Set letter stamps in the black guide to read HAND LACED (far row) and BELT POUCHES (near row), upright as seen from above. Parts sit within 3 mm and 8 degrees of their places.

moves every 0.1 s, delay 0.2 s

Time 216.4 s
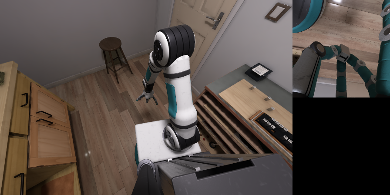C560 R503699361500600500522500598014t500486646i595469643m510513647r492511646l411471645e519545321 E490560

R501490500e499489503
R501493500e500493500
Re500497499
hold
Rt501509495m494488493
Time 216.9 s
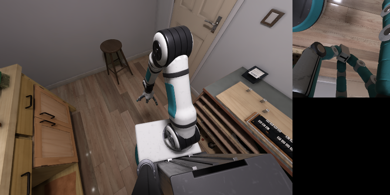C560 R503701361500600500522500598014t500486646i595469643m509514647r492512646l411471645e519545322 E490560

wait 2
R501497499
R501494499e500495499
R501490499e500491500
R501485500e499486500
R501481500e500482500
R500476500e500478498
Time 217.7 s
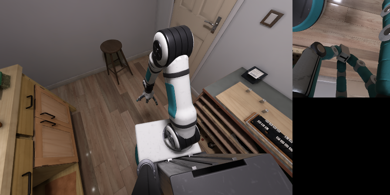C560 R503700361500600500522500598014t500486646i595469643m509514647r492512646l411471645e519545322 E490560

R500472499t501509495m493487492e501475496
R501473499e501476497
R501477499e500478499
R501479499e500480500
R501480499e500480501
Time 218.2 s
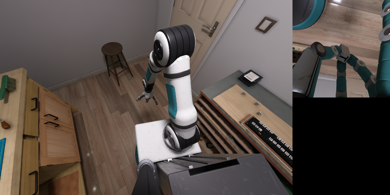C560 R503699361500600500522500598014t500486646i595469643m509514647r492512646l411471645e520544321 E490560

R501479499e500479501
R501478499e500479500
R501478500e500479500
R501478499e500479500
R501479499e500479501
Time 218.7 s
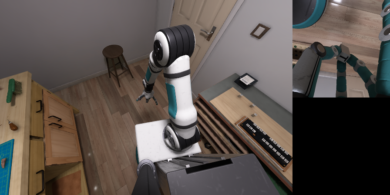C560 R503699361500600500522500598014t500486646i595469643m509514647r492512646l411471645e519544321 E490560

R501478499e500479500
R501477500e500479499
R501479500e500480500
R501479499e500480500
R501479499e500480500
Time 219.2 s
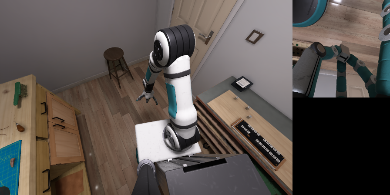C560 R503699361500600500522500598014t500486646i595469643m509514647r492512646l411471645e520544321 E490560

R501479499e500480500
R501480499e500480501
R501478499e500479500
R501479500e500479501
R501479500e499480501
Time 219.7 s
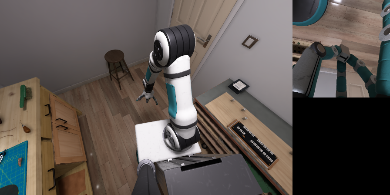C560 R503699361500600500522500598014t500486646i595469643m509514647r492512646l411471645e520544321 E490560

R501482499e499481502
R501485499e498484504
R501491499e499490503
hold
hold
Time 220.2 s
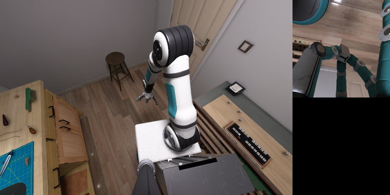C560 R503700361500600500522500598014t500486646i595469643m509514647r492512646l411471645e519545322 E490560

hold
hold
hold
hold
B500498495
B499494488
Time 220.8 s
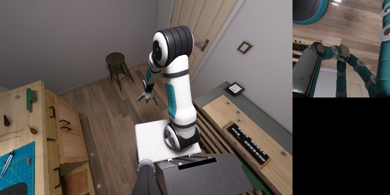C560 R503701361500600500522500598014t500486646i595469643m509514647r492512646l411471645e519545322 E490560

B498489479
B497485471
B496482463
B495478455
B495475448
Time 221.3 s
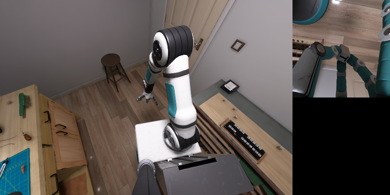C560 R504701361500600500522500598014t500486646i595469643m509514647r492512646l411471645e520545322 E490560

B494472442
B493469436
B492466430
B492464426
B491463422
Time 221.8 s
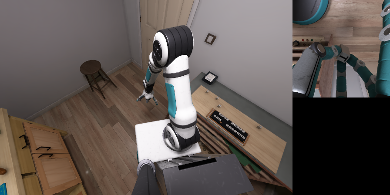C560 R504701361500600500522500598014t500486646i595469643m509514647r492512646l411471645e520545322 E490560

B491462419
B490460417
B490459416
B490459416
B491460416
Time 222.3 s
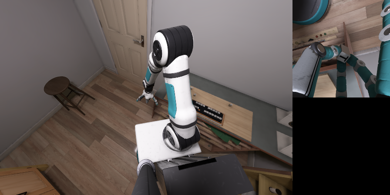C560 R503701361500600500522500598014t500486646i595469643m509514647r492512646l411471645e519545322 E490560

B491461418
B491462420
B491463423
B491465426
B492467431
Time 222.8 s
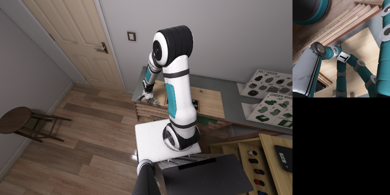C560 R503701361500600500522500598014t500486646i595469643m509514647r492512646l411471645e519545322 E490560

B493469437
B494472443
B495476449
B496479456
B497483464
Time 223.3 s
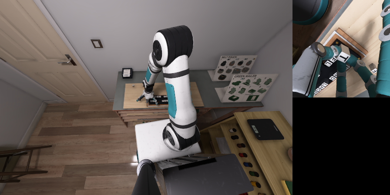C560 R503701361500600500522500598014t500486646i595469643m509514647r492512646l411471645e519545322 E490560

B498486472
B498490480
B499494489
hold
hold
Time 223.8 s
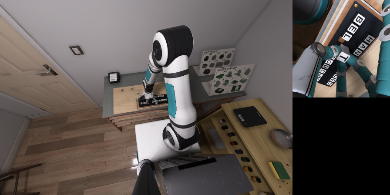C560 R503701361500600500522500598014t500486646i595469643m509514647r492512646l411471645e519545322 E490560

R500504500500499500500
R500509501500498500500
R500515502
R500519501
R501521500
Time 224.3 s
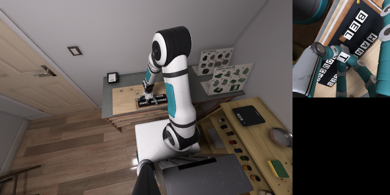C560 R503703362500600500520500598014t500486646i595469643m509514647r492512646l411471645e518546324 E490560

R501519500
R501514499
R501508499
R501503499
hold
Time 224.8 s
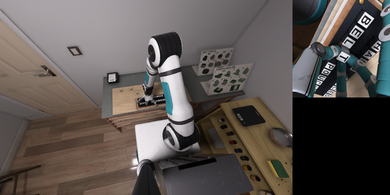C560 R503713362500600500520500598014t500486646i595469643m509514647r492512646l411471645e515554331 E490560

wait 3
R502499499
hold
R502499499
hold
hold
R501500500
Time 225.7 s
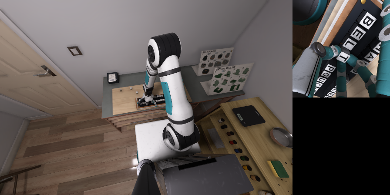C560 R503714362500600500520500598014t500486646i595469643m509514647r492512646l411471645e515555332 E490560

R502501500500499500500
R502501500
R501501499
R501503499
R501504499
hold
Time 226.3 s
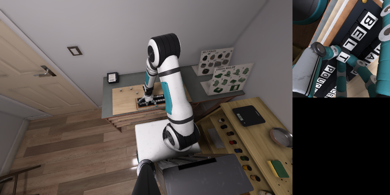C560 R503715362500600500519500598014t500486646i595469643m509514647r492512646l411471645e515555332 E490560

hold
hold
R501501499
R501503499t501507496m495489493r501499499
Rt500502499m498496498r500499500
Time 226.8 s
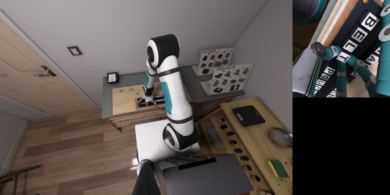C560 R503716362500600500519500598014t500486646i595469643m509514647r492512646l411471645e515556333 E490560

R501500499t500499500m500501500r500501500
Rr500501500
R501498499m501501500r500501500
R501495499t500499500r499501500
R501491499t500497500m502502500r498503500
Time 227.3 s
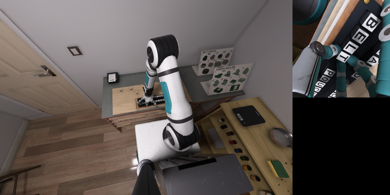C560 R503717362500600500519500598017t500484647i595469643m510515647r491513646l411471645e515557334 E490560

R501486500t500493499i506498496m503504499r496505500l492497496
R502481499i509497493m503503499l487496492
R507476499500502501500t500496500i513496490l487496492
R514473497500505500500r498502500l487496491
R525474496500508500500t500496500i509497493m503503500r497504500
